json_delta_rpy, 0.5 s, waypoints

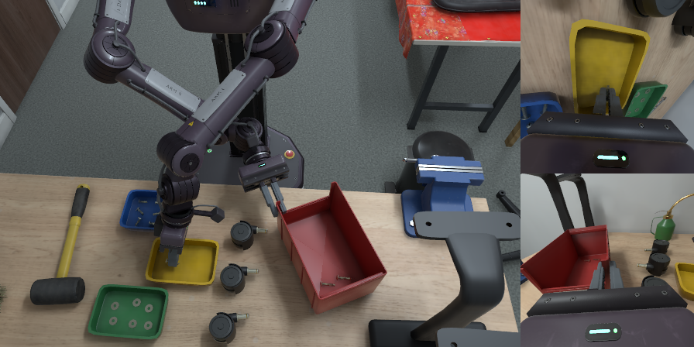R 599 182 100, 89 42 -18, 43 -90 -3, 9. L 708 -55 31, 40 -17 -90, 91 7 40, 5. Camera 1050 213 936, -54 -8 -83, -9 100 -4

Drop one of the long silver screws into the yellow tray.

{"right": {"position": {"x": -0.1, "y": 0.1, "z": 0.1}, "rotation": {"roll": 0.2, "pitch": 0.2, "yaw": 0.1}, "grip": 0.07}, "left": {"position": {"x": -1.0, "y": 3.1, "z": -0.2}, "grip": 0.20}}
